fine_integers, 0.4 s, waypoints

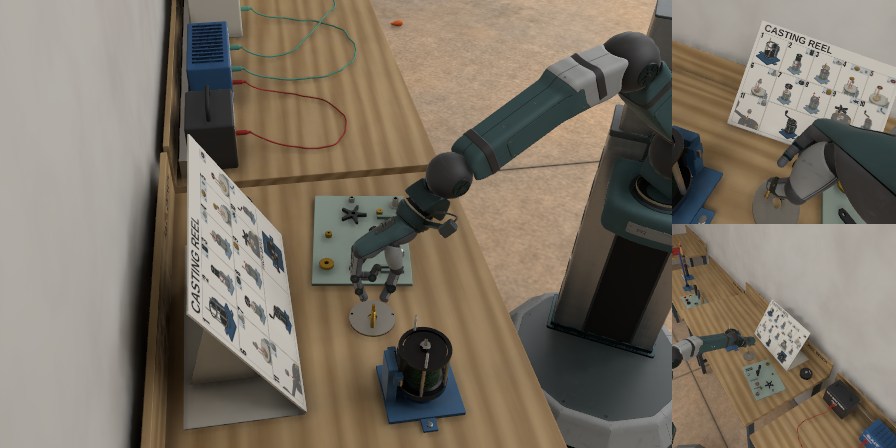R 610 -449 85, 38 12 -92, 36 -93 2, 9, tips 15 30 124, 15 63 125, 6 43 75. Base. Camera 1394 -198 969, -69 -28 -66, -38 92 0
61049,-44900,8521,-29726,-5628,-6177,874,1501,2956,12400,1520,6327,12502,585,4335,7456,0,0,0

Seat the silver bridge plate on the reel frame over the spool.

60879,-44813,7933,-29378,-2892,-9197,940,1492,2939,12402,1463,6448,12521,569,4318,7447,-28,0,2
